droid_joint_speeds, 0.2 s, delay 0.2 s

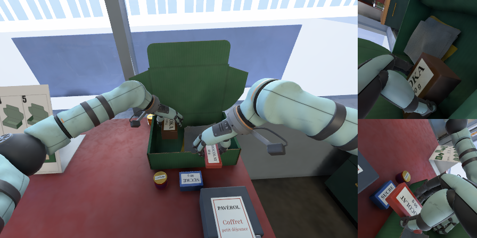R joints 87 51 -54 105 118 -76 -12, 506 -21 941, 23 4 -97, -17 99 0, 36, tips 13 11 105, 18 59 106, 4 59 105. L joints 84 50 -58 73 111 -64 -34, 680 126 879, 34 5 -94, -17 99 -1, 59, tips 12 -6 105, 17 -81 107, 4 -74 106. Torso joints 154. Base. Head 8 24. Camera 218 13 1278, 78 13 -62, 13 -99 -3

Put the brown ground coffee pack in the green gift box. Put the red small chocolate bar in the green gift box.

[0.00, 0.00, 0.00, 0.00, 0.00, 0.00, 0.00, 0.74, 0.000, 0.000, 0.000, 0.000, 0.000, 0.000, 0.000, 0.000, 0.000, -0.10, -0.06, -0.01, -0.03, -0.09, 0.10, -0.07, 0.45, 0.000, 0.000, 0.000, 0.000, 0.000, 0.000, 0.000, 0.000, 0.000, 0.001, 0.000, 0.000, 0.00, 0.00, 0.00]
